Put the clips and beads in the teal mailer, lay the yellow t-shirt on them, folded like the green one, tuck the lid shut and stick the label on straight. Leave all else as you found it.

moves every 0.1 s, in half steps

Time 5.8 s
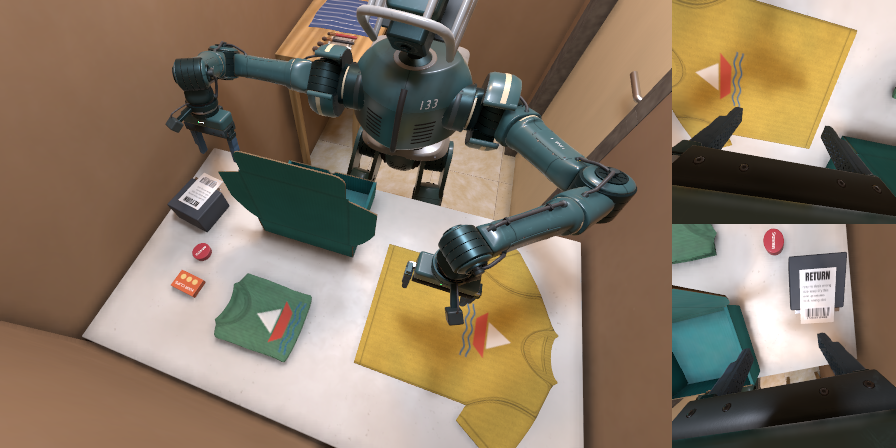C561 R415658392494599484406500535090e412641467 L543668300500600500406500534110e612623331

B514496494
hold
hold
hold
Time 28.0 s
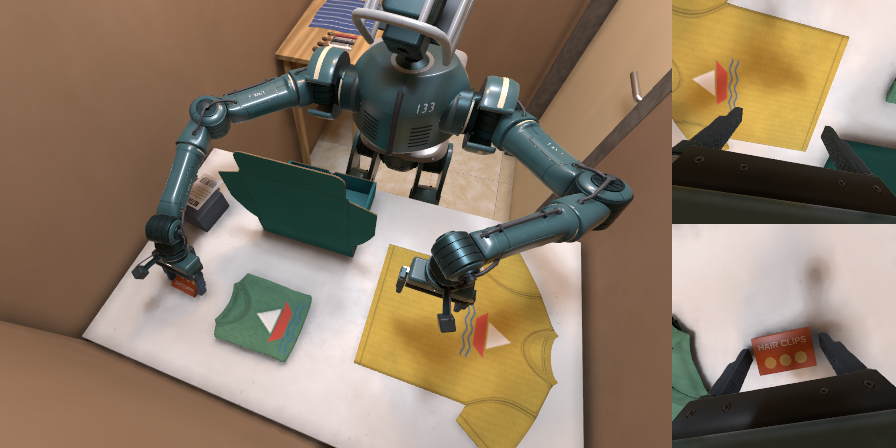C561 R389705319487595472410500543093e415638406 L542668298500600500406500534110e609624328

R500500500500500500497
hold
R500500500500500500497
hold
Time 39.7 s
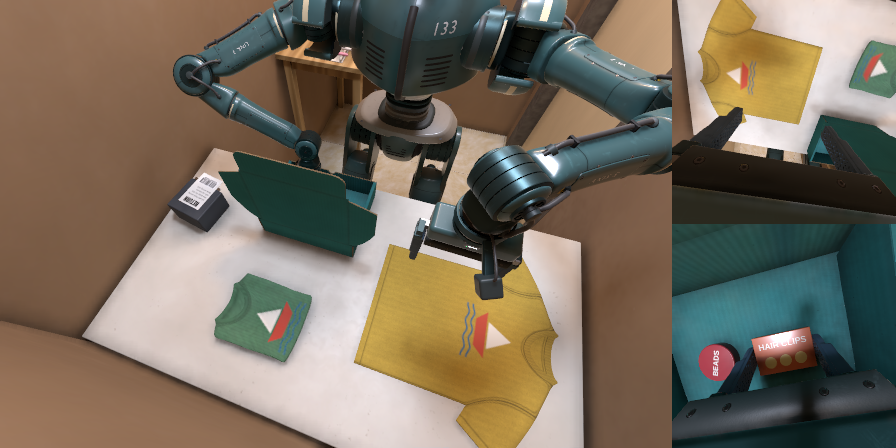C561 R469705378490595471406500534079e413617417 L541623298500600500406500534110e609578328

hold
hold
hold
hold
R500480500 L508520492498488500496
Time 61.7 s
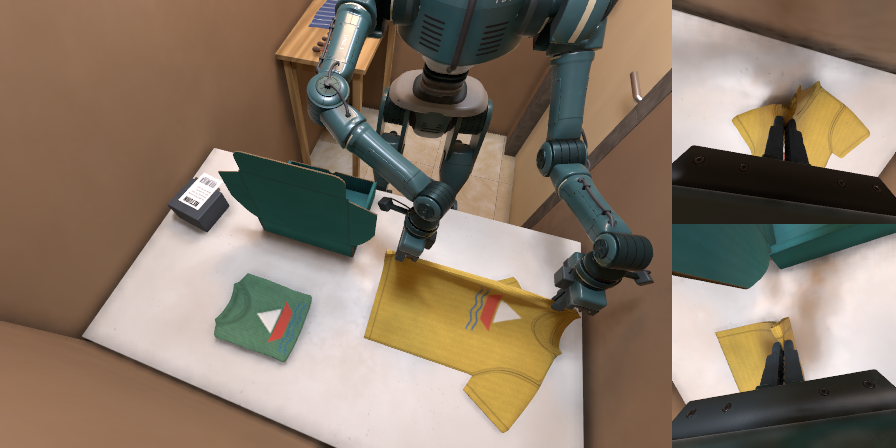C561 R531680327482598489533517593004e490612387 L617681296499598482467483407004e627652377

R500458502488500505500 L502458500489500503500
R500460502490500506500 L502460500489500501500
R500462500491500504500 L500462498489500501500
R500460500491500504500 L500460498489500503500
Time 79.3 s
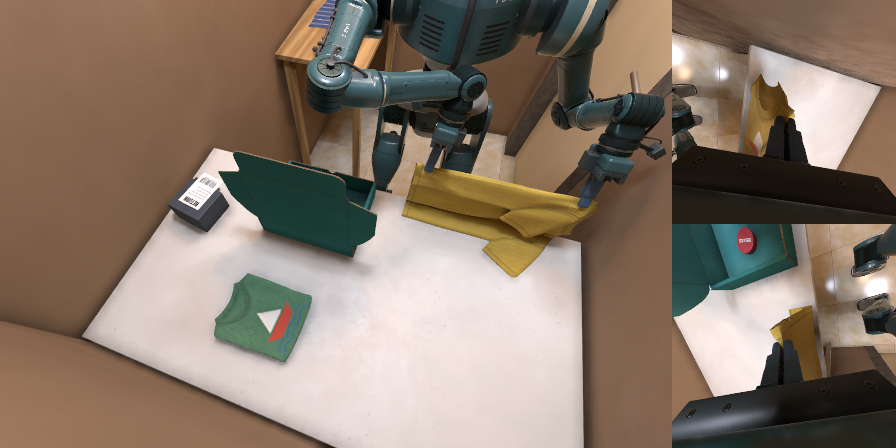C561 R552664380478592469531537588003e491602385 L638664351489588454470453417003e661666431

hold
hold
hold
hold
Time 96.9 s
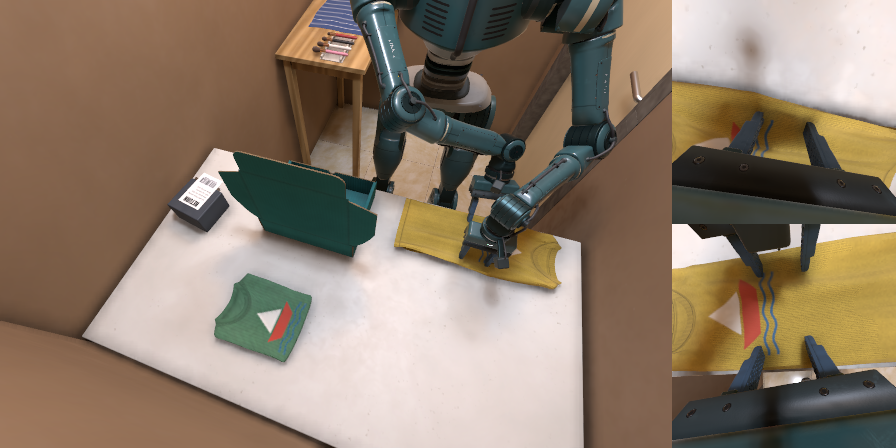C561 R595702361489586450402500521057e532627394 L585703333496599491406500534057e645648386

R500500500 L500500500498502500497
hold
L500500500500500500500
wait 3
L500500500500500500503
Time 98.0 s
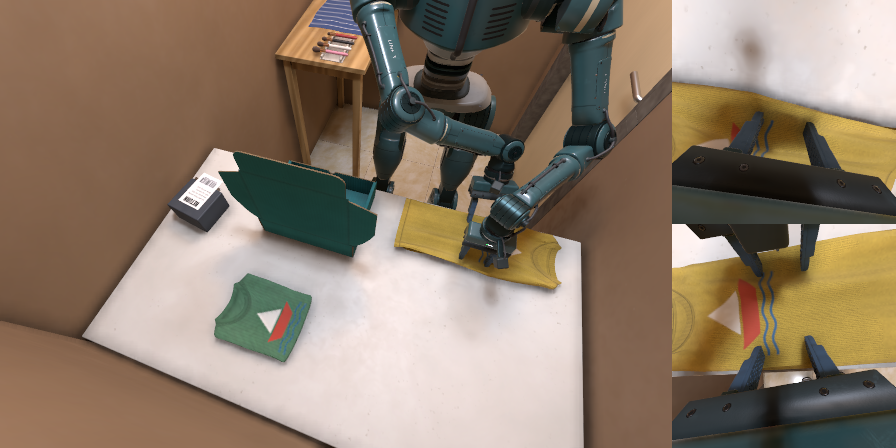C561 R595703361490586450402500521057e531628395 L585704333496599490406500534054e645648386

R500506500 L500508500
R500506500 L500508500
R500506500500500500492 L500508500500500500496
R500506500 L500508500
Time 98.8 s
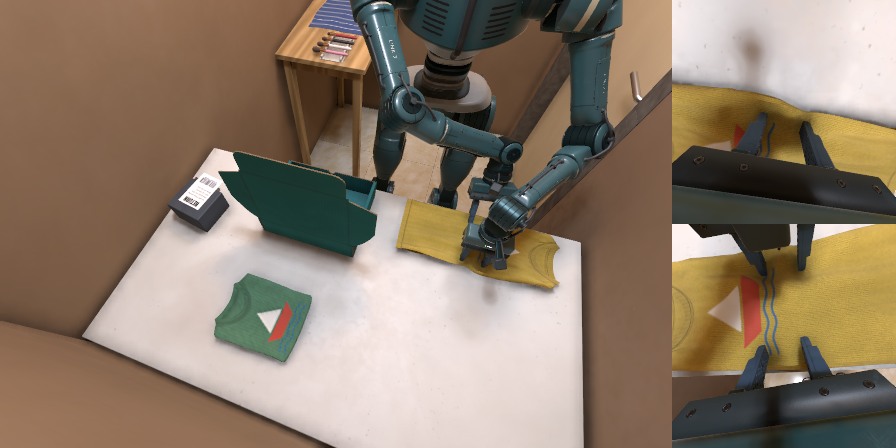C561 R595705361490586449402501521045e532629395 L585706333496599490406500534045e644649387

R498506500
hold
R498506500502500500494 L500506502502500500495
hold
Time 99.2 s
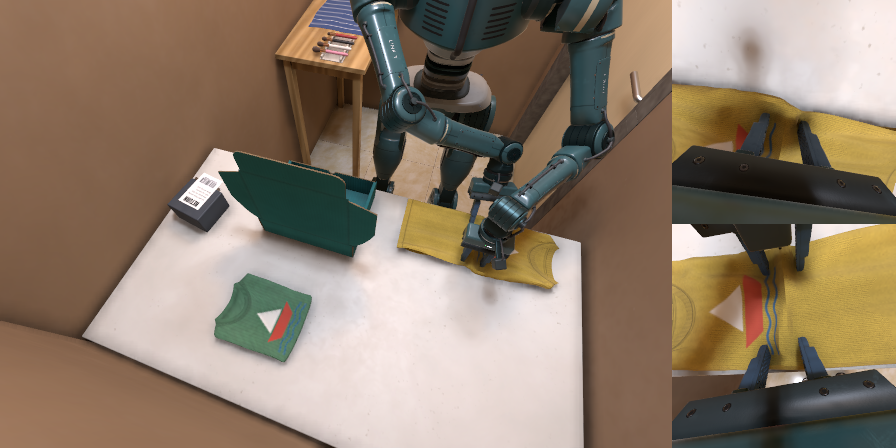C561 R595705361490586449402501521040e532629395 L585706333497599490406500534040e644649387

hold
R498508500500500500500
R498506500500500500494 L500508500500500500494
hold
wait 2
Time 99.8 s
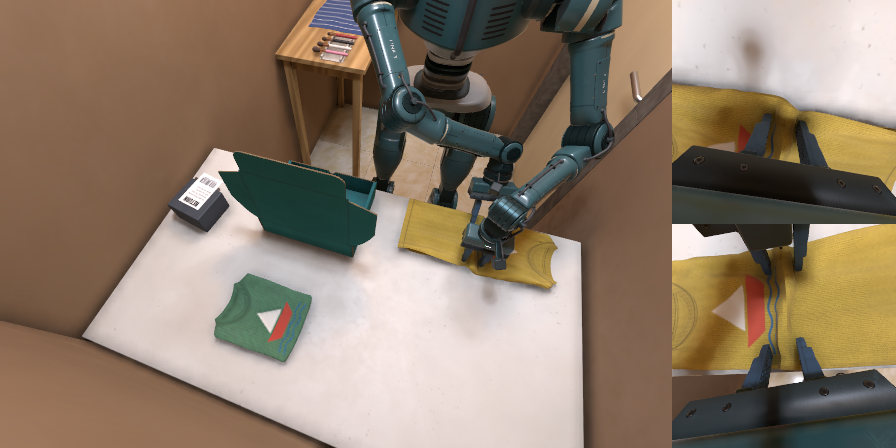C561 R595705361490585449402501521034e532629395 L585706333497599490406500534035e644649387

R496508499502500500495 L502506500502500500494
hold
hold
R498506500 L500508500
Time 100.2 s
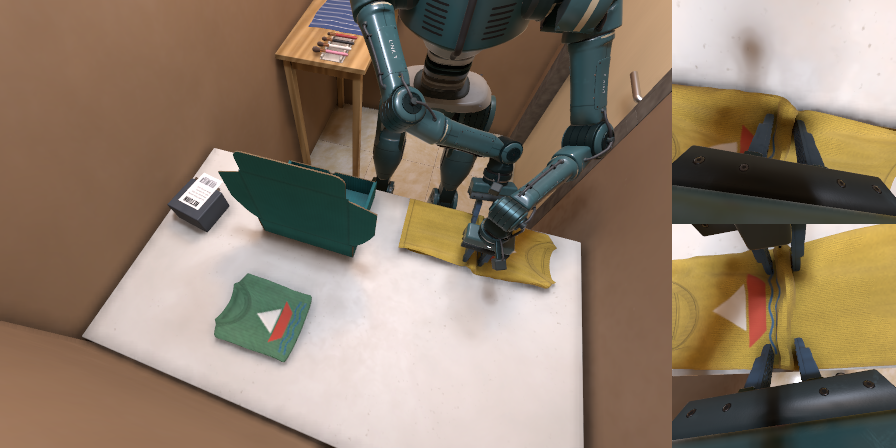C561 R595705361490586449402501520030e532629395 L585706333496599490406500534029e644649386

R498506500500500500494 L500508500500500500495
hold
hold
hold
R499508498502500500494 L502506500500500500494
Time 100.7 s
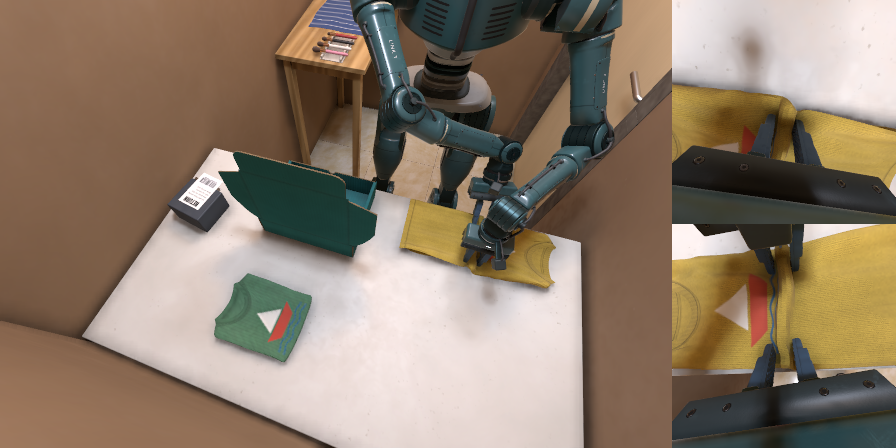C561 R595705361490585449402501520025e532629395 L585706333497599490406500534025e644649386

hold
L501508502
R496506499
R496506499500500500494 L502508500502500500494
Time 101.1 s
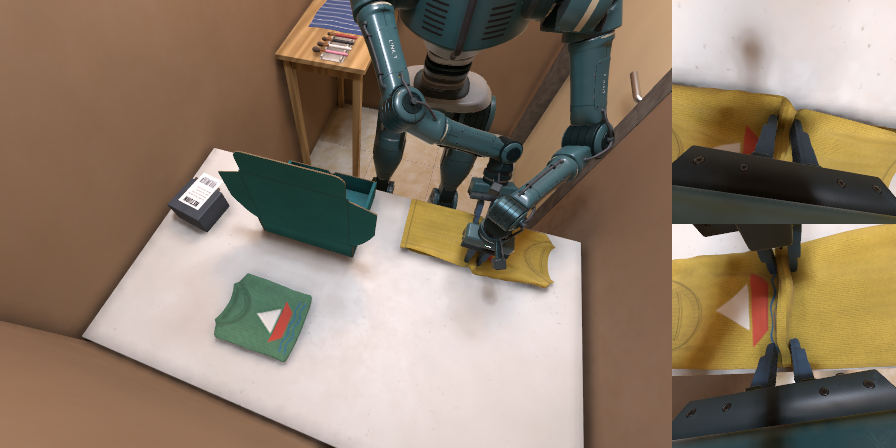C561 R595705361490586449402501520020e532629395 L585706333496599490406500534020e644649387

hold
hold
R498508500502502500500
R498508500502502500493 L500508502500500500492
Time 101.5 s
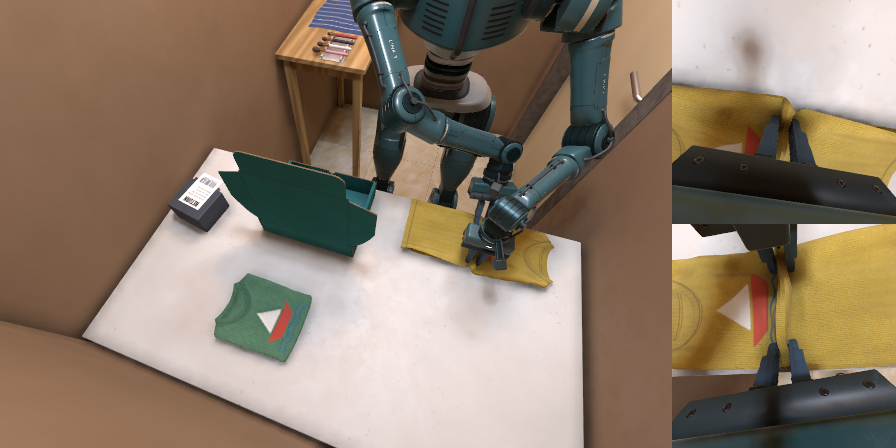C561 R595705361490585449402500521011e532629395 L585706333496599490406500534011e644649387

R498506500502500500492 L500508502500500500492
R499506498502500500495
R499508498 L502508500
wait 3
R498506500
hold
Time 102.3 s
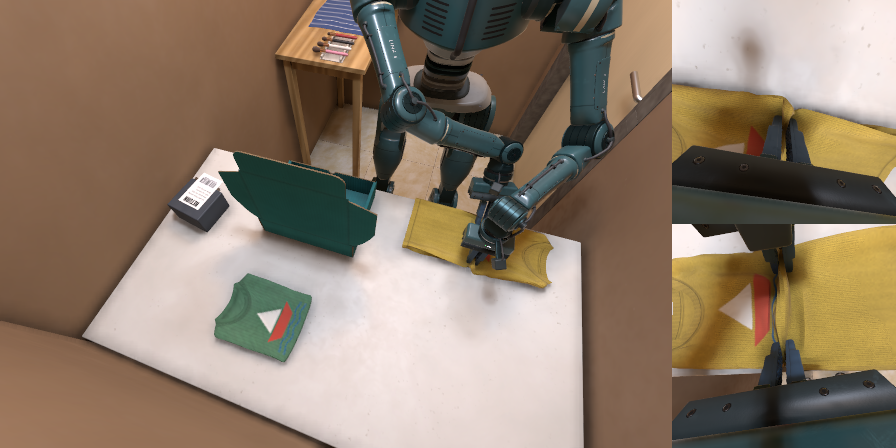C561 R595705361489586449402500521007e532629395 L585706333496599490406500535008e644649387

hold
hold
R498508500
hold
hold
hold
R498506500
hold
hold
R498508500
hold
hold
hold
R498506500
hold
hold
R498508500
hold
hold
R498506500
hold
hold
R498508500
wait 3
R498506500
hold
hold
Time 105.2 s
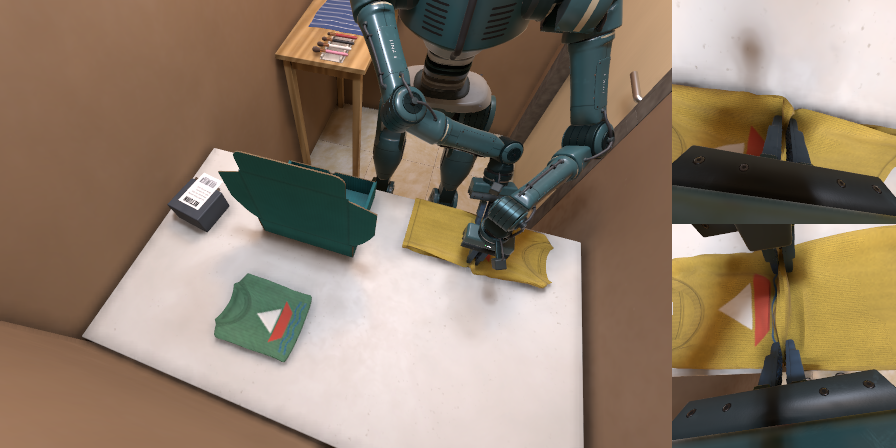C561 R595705361489586449402500521007e532629395 L585706333496599490406500535008e644649387

R498508500
hold
hold
hold
R498506500
hold
hold
R498508500
hold
hold
R498506500
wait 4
R496492499 L500494500
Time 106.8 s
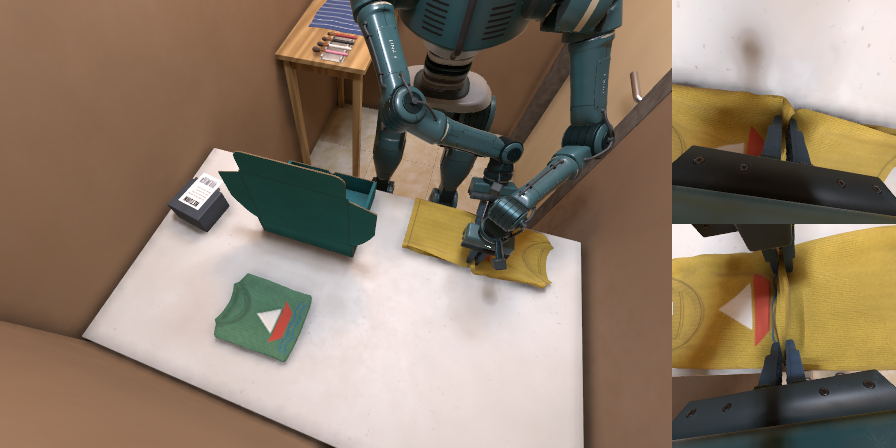C561 R595705361489586449402500521007e532629395 L585706333496599490406500535007e644649387

R494476499 L498478500
R495464497500500500500 L497464497
R494460499 L494456499
R492460500 L494458500500498500500
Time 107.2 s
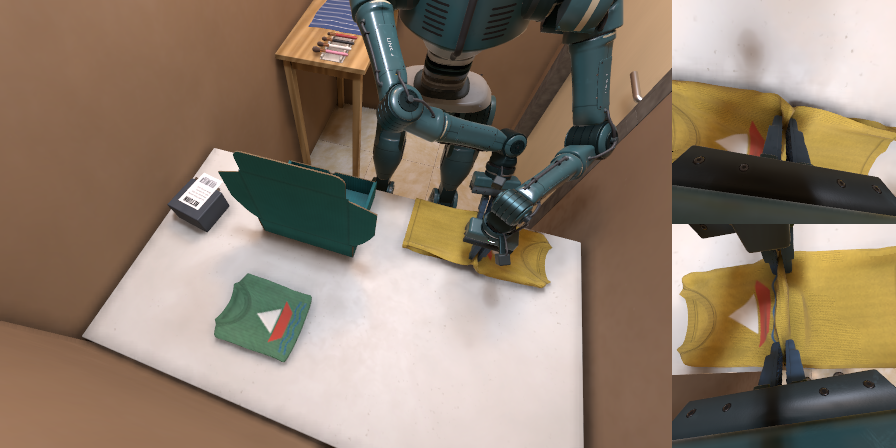C561 R594697361490586450402500521007e530625392 L584698333496599490406500534007e644648385

R492464500500498500500 L494464500
R492466500 L494466499
R492464500 L492464498500498500500
R490462499500498500500 L492462500
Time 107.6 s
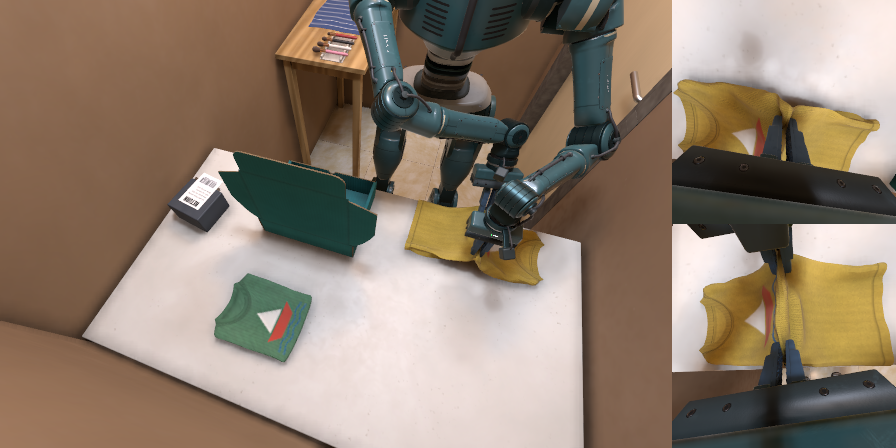C561 R592690361490586449402500520007e526621390 L583691333496599490406500533007e644646383

R490460499 L491460502
R489460501 L492460500500498500500
R490464499 L492462500
R490466499500498500500e485490494 L492466500
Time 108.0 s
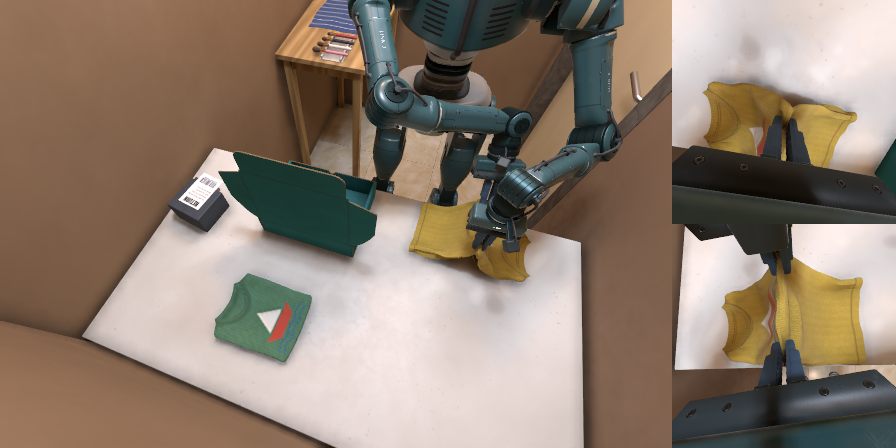C561 R590681361491586449402501518007e522616387 L581681333497599490405500532007e642645381

R492466500 L492466500500498500500
R492466500 L494466500
R492464500500498500500 L494466500
R489462501 L492462498500498500500e497480479
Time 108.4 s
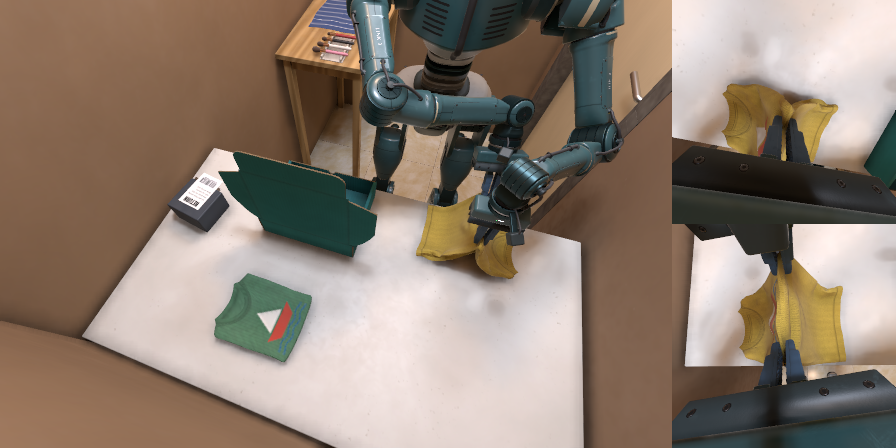C561 R588673362492586449401501517007e519613386 L579674333496599490405500531007e641643378

R490460499500498502500 L490458499e503470472
R492462500 L492460500e506466470
R492466500500498500500 L494466500502498500500e506468475
R494480500 L496480499
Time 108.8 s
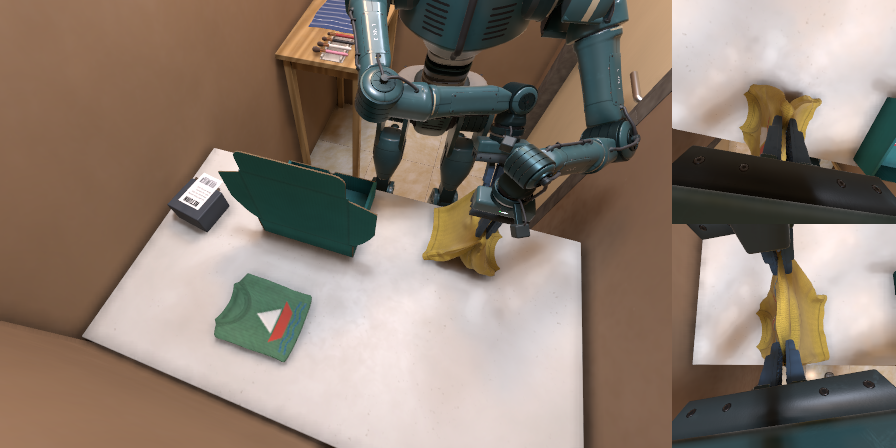C561 R586665362492586449401501516007e516609384 L578666333497599490404500530007e641636372

hold
L500500500
hold
hold
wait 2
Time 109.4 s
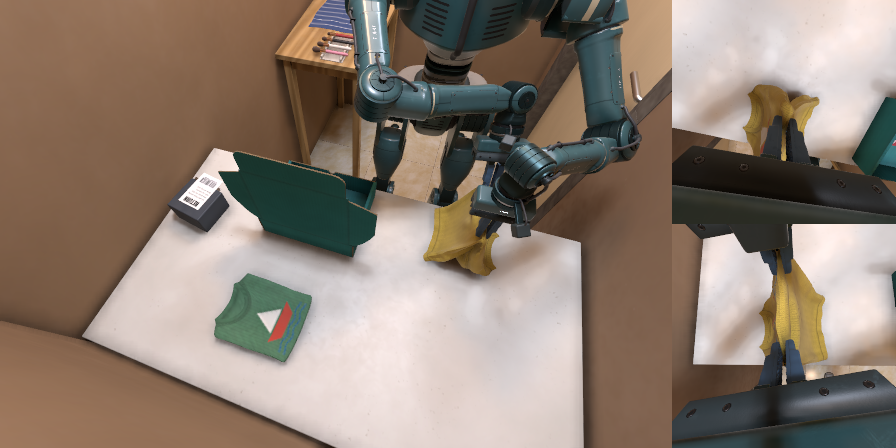C561 R586665362492586449401501515007e515608384 L578665333497599490404500529007e641635372

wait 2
R500498500 L500498500
R493486502 L494486500498498500500e501486490
R484474504500498500500 L487474503e499472479
R481470503500496500500 L487470503500496500500e500468477
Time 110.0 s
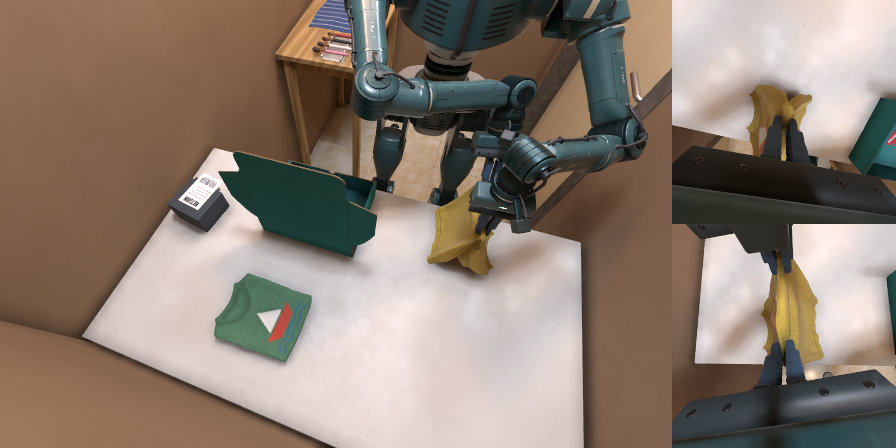C561 R584661362493586449401501514007e514607384 L576662334497599489404500528007e641632370

R483470504500496500500 L487470503e498468477
R483466504500496500500 L485466502500496500500e494464476
R480464505500496502500 L483462504500496500500e492462475
R478464505500496502500 L483464504500496500500e491462477
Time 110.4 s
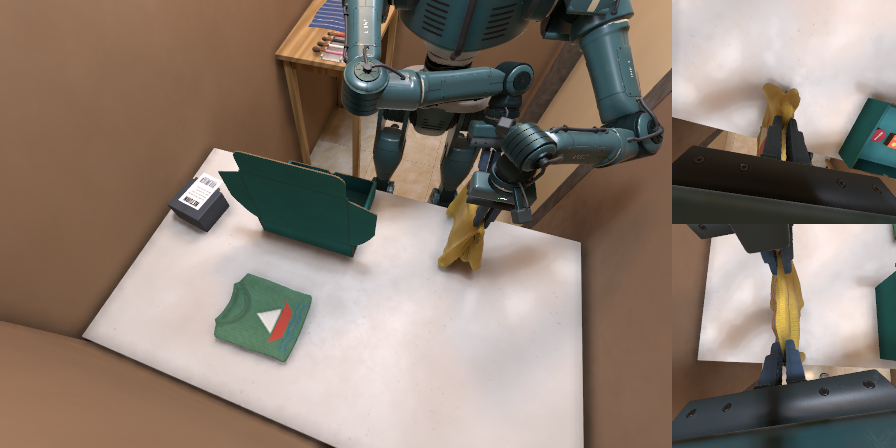C561 R580653363494585448401500511007e509603383 L572654334497599489403500525007e640625365

R480470505500496500500 L484468504500496500500e493462480
R483470504500496500500 L484470504500496500500e492462482
R483470504 L485470502e490464483
R483470504500496500500 L485470502500498500500e492462483
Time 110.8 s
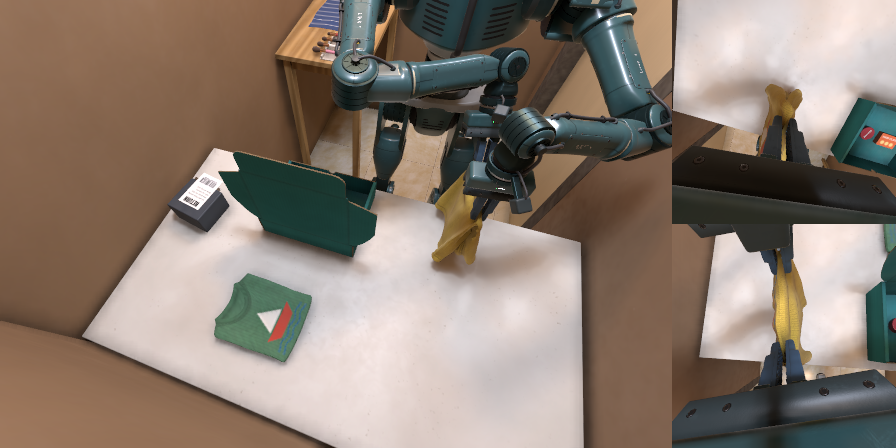C561 R576647364496586448400500509007e504599383 L569648335498599489403500523007e639617361

R483470504500496500500 L487470503500496500500e494460484
R482470506502496500500 L487470503500496500500e491460485
R484470506500496500500 L486468505500496500500e495456486
R480468505500496502500 L486466505500494500500e491456487
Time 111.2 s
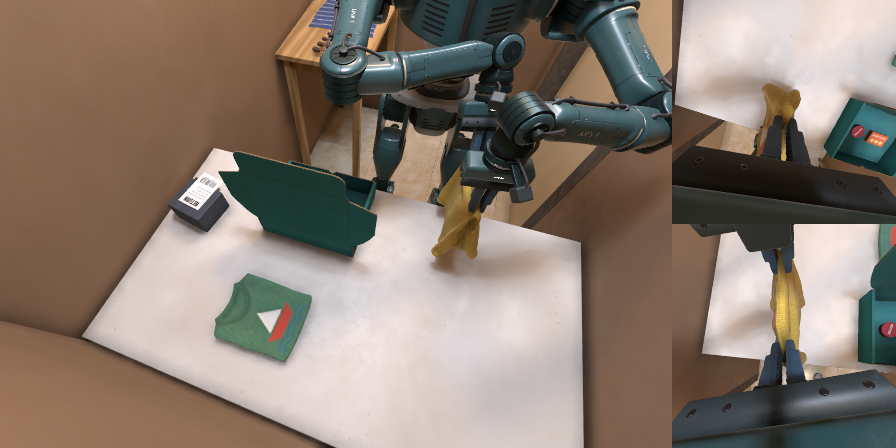C561 R572641366497586448400500506007e499596383 L566642336498599489402500520007e637607357

R478466505500494500500 L484464504500494500500e488456489
R480466505500494500500 L484466504500496500500e486458490
R483468504500496500500e478468505 L486470505500496500500e490454491
R483472504500496500500e478456505 L486472505500496500500e489458493
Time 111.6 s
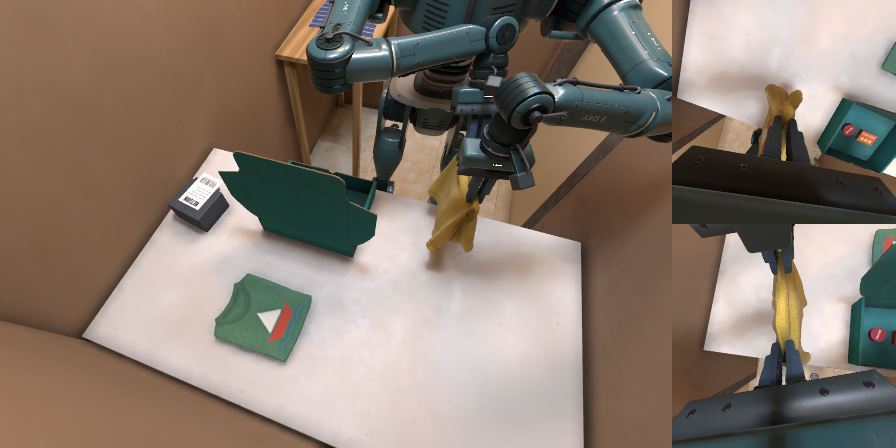C561 R568634367499586448400500502007e494590384 L563635337499599489401500516007e635598355

R484474504500496500500e482466506 L489472503500496500500e489462495
R489484503e489484503 L493482502e497474497
L498494500
hold
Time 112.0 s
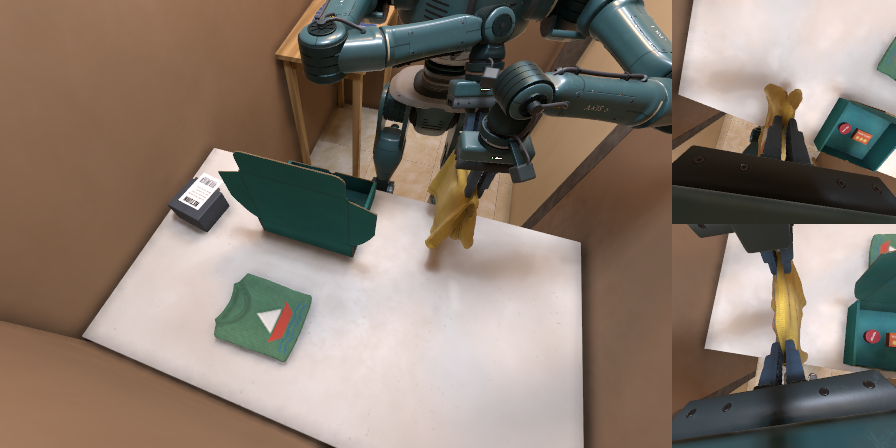C561 R565630367500586448400500500007e491586385 L561631338499599489401500515007e634592354

hold
hold
hold
hold
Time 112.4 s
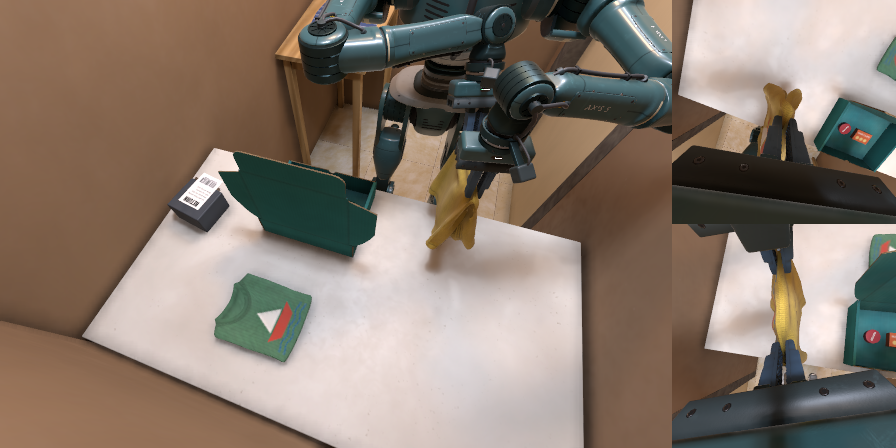C561 R565630367500586448400500500007e491586385 L561631338499599489401500515007e634592354

hold
hold
hold
hold
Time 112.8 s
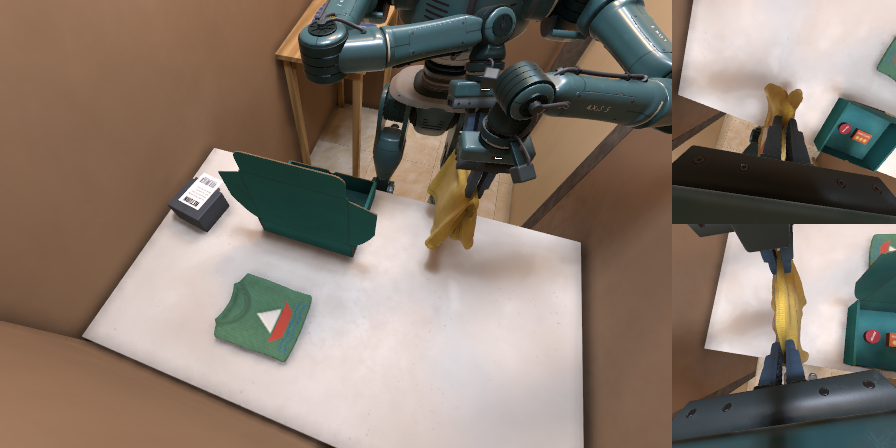C561 R565630367500586448400500500007e491586385 L561631338499599489401500515007e634592354

hold
hold
hold
hold
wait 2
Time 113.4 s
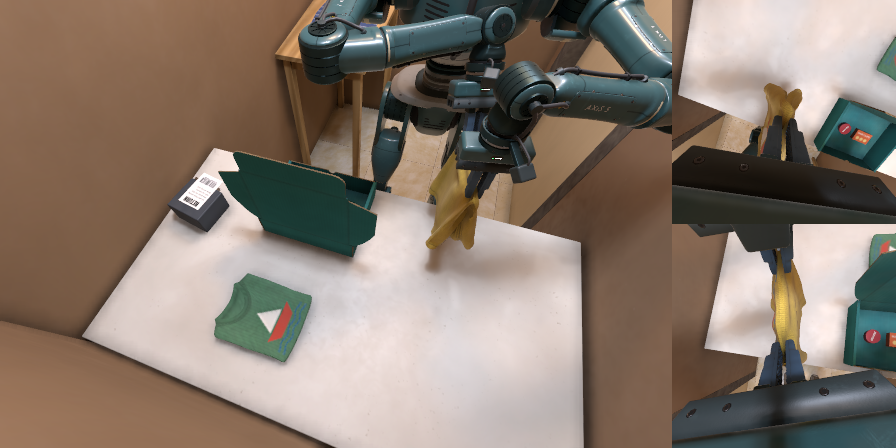C561 R565630367500586448400500500007e491586385 L562631337499599489401500515007e634592354

B501498497
B501494487
B501487474
B501480461
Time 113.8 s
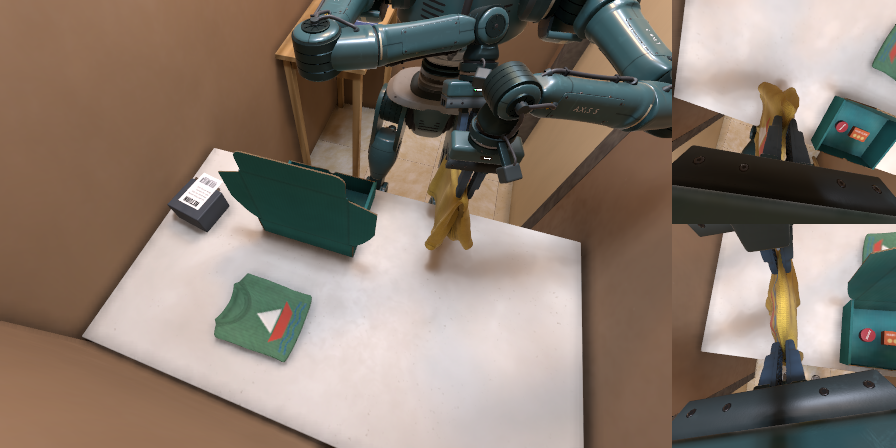C561 R562630367498586448400500503007e486586388 L557631338498599489401500517007e627592352

B501475450
B501471440
B501468434
B501466432
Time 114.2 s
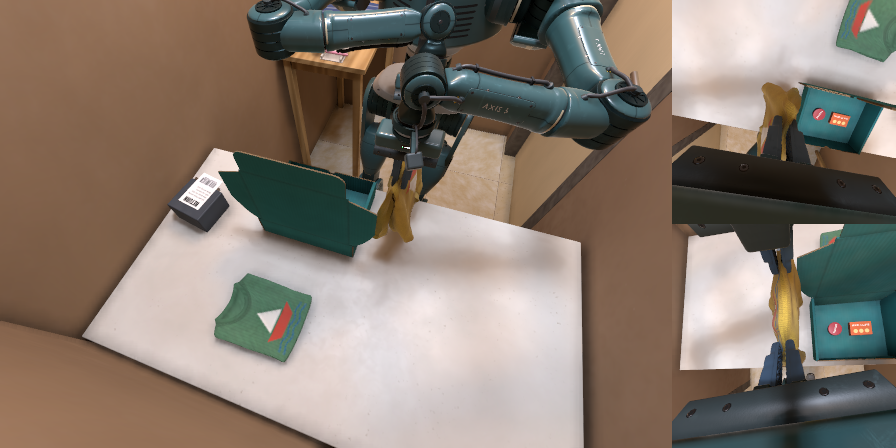C561 R532630374489586450402500521007e463586407 L522631346496599490406500535007e596592347

B501466433
B501468435
B500471440
B500475449
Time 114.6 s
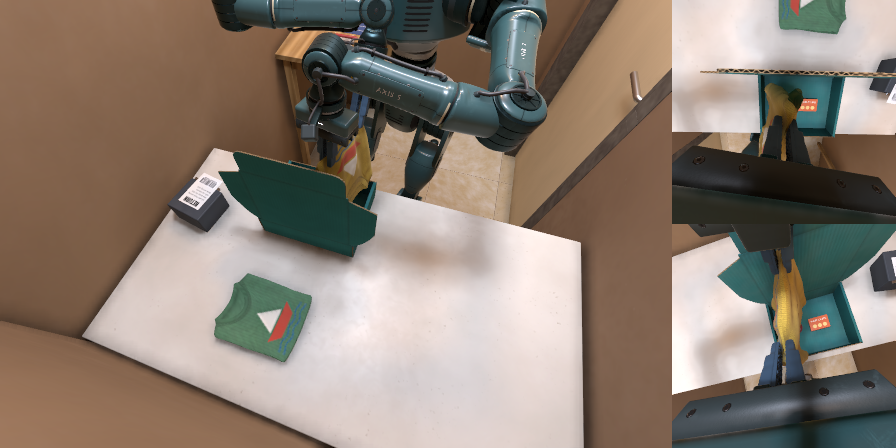C561 R502630388479586453408500540007e441586434 L487631362495599491415501553007e560592348

B501480460
B501487472
R503500497 B501493486
hold
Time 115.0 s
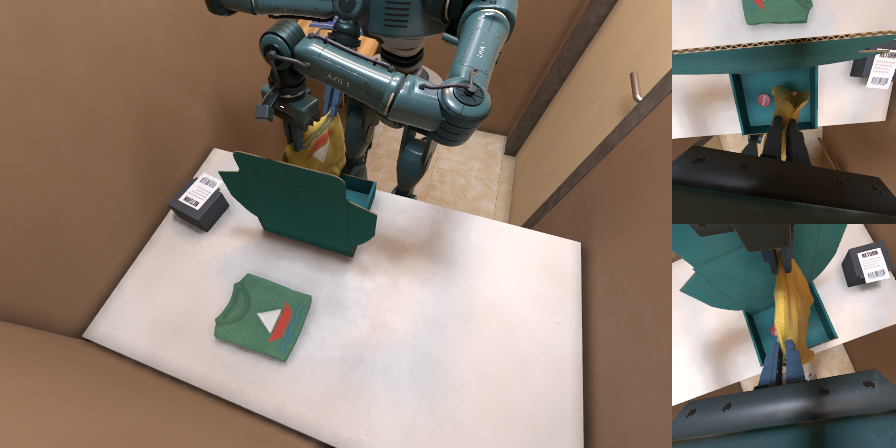C561 R490630396475586455412500548007e433586447 L472631372494599491420501561007e544592351

hold
hold
hold
hold
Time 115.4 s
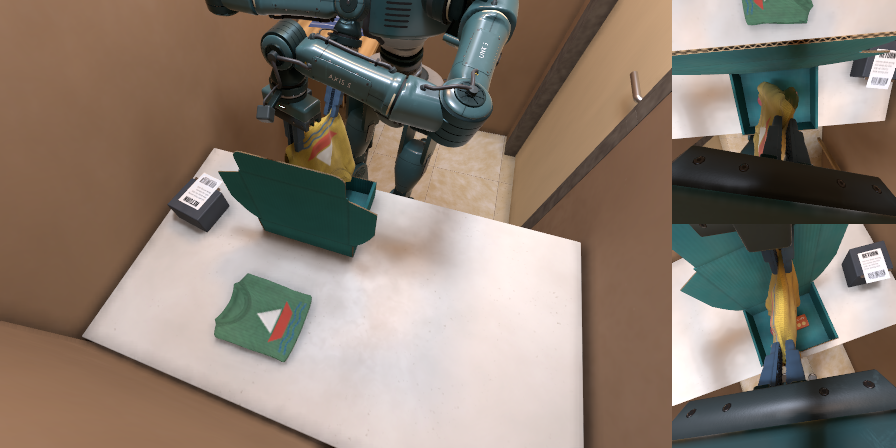C561 R491630395475586455412500548007e434586446 L473631371494599491420500560007e544592351

hold
hold
hold
hold
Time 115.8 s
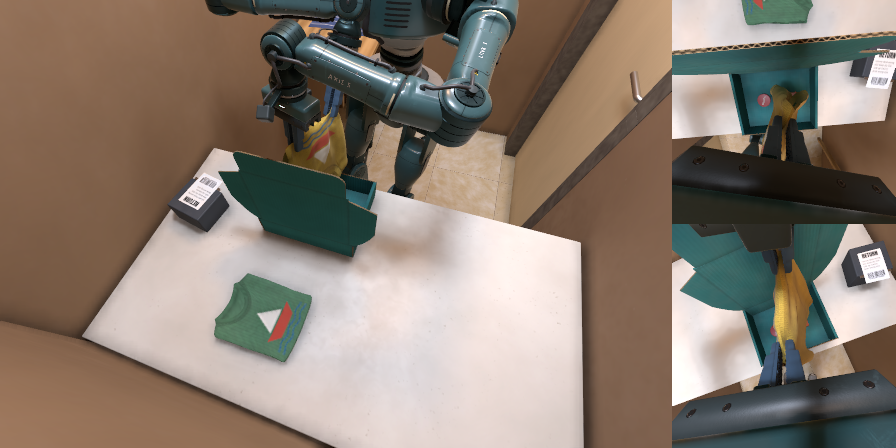C561 R490630395475586455412500548007e434586447 L473631371494599491420500560007e544592351

hold
hold
hold
hold
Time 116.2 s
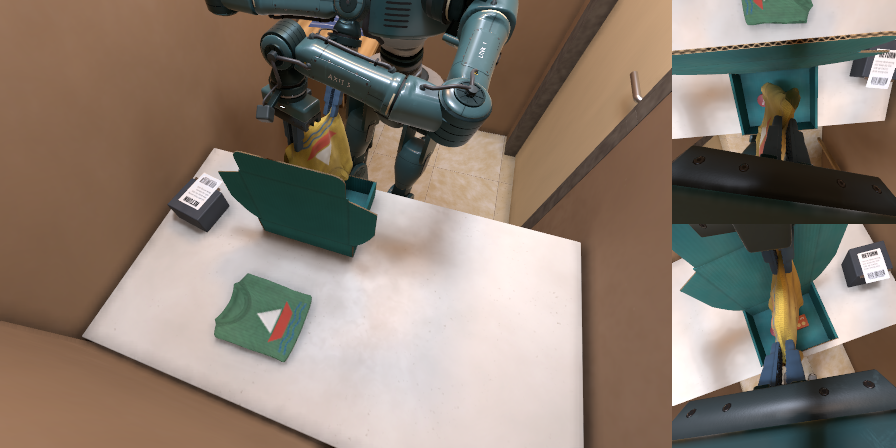C561 R490630395475586455412500548007e434586447 L473631371494599491420500560007e544592351

hold
hold
hold
hold
